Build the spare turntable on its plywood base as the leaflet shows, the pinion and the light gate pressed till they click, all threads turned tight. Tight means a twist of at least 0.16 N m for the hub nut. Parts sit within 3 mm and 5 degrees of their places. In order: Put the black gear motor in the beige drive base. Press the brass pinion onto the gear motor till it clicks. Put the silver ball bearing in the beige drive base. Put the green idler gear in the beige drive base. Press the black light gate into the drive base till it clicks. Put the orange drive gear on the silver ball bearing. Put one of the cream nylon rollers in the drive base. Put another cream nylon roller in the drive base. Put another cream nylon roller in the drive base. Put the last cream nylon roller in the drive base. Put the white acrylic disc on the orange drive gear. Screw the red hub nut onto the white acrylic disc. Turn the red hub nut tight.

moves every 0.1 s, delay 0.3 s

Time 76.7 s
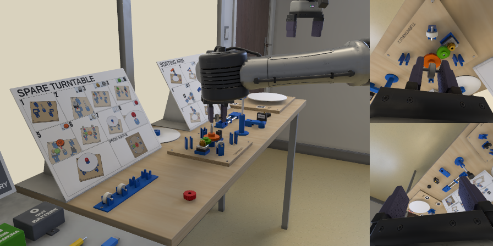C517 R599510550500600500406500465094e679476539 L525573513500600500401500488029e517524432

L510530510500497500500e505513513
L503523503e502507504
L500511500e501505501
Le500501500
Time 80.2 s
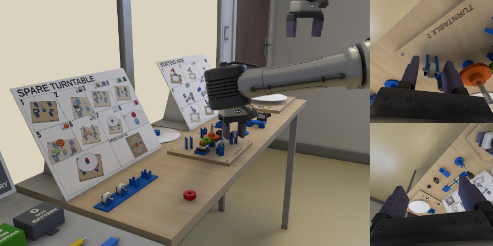C517 R599510550500600500406500465094e679476539 L539592526500600500404500473044e522534447

L479461478500506500500
L471474468500508500500
L466487462500509500500
L464496459500510500500
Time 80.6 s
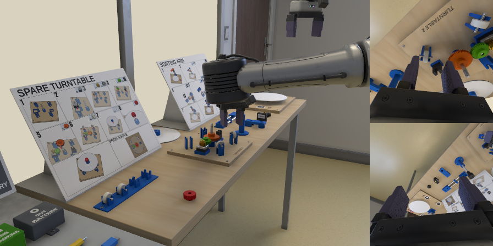C517 R599510550500600500406500465094e679476539 L535578523500600500403500477044e520529444

L462498459500511500500
L462499460500511500500
L462500460499510500500
L462501460499510500500
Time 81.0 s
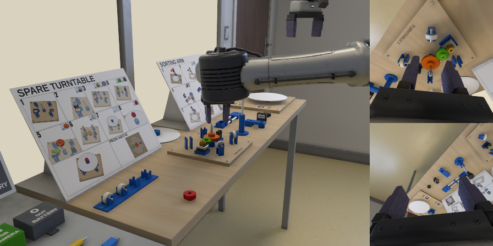C517 R599510550500600500406500465094e679476539 L520573507500600501400500491044e517524428

L462500460500511500500
L463500459500511500500
L463500459500511501500
L462500460500510501500
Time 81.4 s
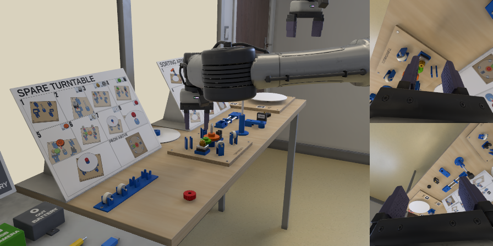C517 R599510550500600500406500465094e679476539 L504573491500600500400500507044e517520412

L463500460500510500500
L462500460500511500500
L462500459500511500500
L463500459500511500500
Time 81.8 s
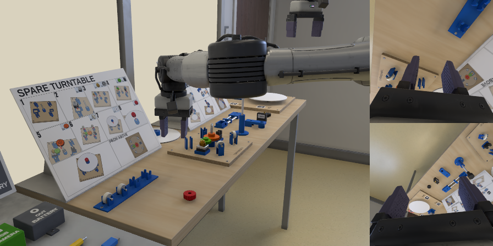C517 R599510550500600500406500465094e679476539 L487573474500600500402500522044e519517400

L464502460500510501500
L465508463500510501500
L468515467500509500500
L476526475499507500500
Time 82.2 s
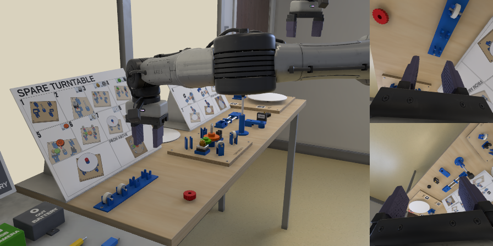C517 R599510550500600500406500465094e679476539 L471573457501600500407500538044e521514394

L484533483499504501500
L492533491500502501500
L497527496
L499514499500501500500
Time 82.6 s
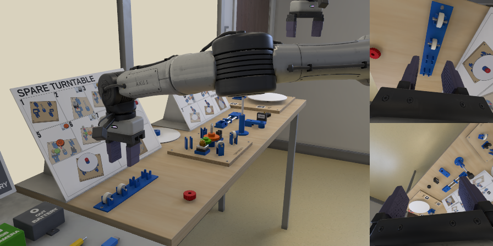C517 R599510550500600500406500465094e679476539 L458581444501600500412501548044e521515394

hold
L500500500
hold
L500503501
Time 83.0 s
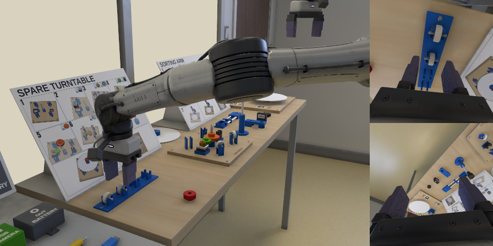C517 R599510550500600500406500465094e679476539 L457590442500600500413500550044e520518397

L500511502
L501518502
L501520501
L500517500
L500509500
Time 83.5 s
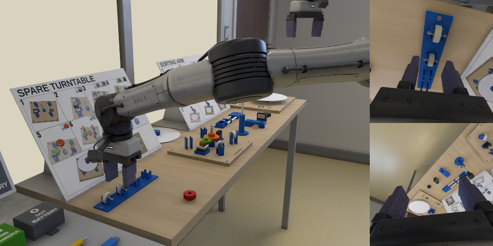C517 R599510550500600500406500465094e679476539 L457592443500600500413500550044e520518398

L500502500
hold
hold
L500500500500500500472
